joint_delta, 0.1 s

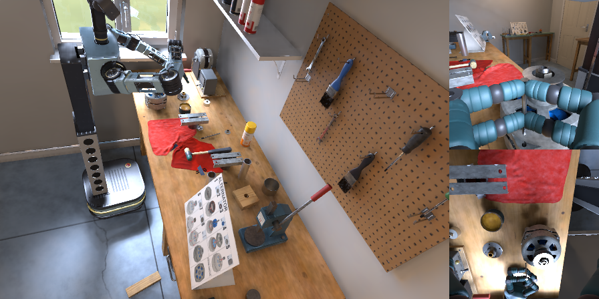R joints 111 42 -95 116 108 -91 -99, 394 -111 317, 0 0 -100, -99 11 0, 112, tips 18 -87 118, 19 89 117, -19 89 117, -19 -88 118. L joints 55 35 -84 55 -22 97 150, 410 111 149, -52 -85 -4, -85 52 -1, 0, tips 19 7 108, 19 -6 109, -19 -6 108, -19 6 108. Torso joints 857. Base. Camera -85 -1414 1281, 41 55 -72, 89 -42 19

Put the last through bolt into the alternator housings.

Rt500498499i500500500m500500500r500499499 L520530483563454436518500t500493495i500509494m500511489r500490491 B500500500
